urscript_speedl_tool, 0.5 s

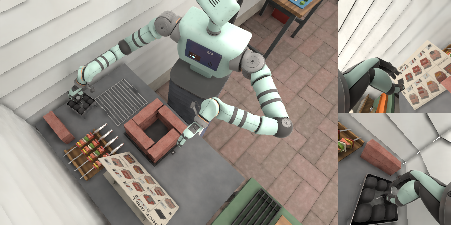R -466 1169 621, 0 100 0, -91 0 -42, 16, tips 13 26 104, 20 55 105, 5 55 105. L 110 929 290, -28 91 -32, 59 42 69, 24, tips 13 -21 105, 20 -57 105, 5 -57 106. Base. Camera 1295, 5 91 42, 100 -6 0

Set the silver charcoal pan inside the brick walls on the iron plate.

speedl(in_tool([0.037, -0.036, -0.101, 0.00, 0.00, -0.14]), a=5) # right
rq_move(254) # right
set_thumb([0.000, 0.012, -0.010]) # right
set_index([0.000, -0.006, -0.004]) # right
set_middle([0.000, -0.006, -0.004]) # right
speedl(in_tool([0.001, 0.000, 0.000, 0.00, 0.00, 0.00]), a=5) # left
rq_move(180) # left
set_thumb([0.000, 0.000, 0.000]) # left
set_index([0.000, 0.000, 0.000]) # left
set_middle([0.000, 0.000, 0.000]) # left
set_base([0.000, 0.000, 0.000])
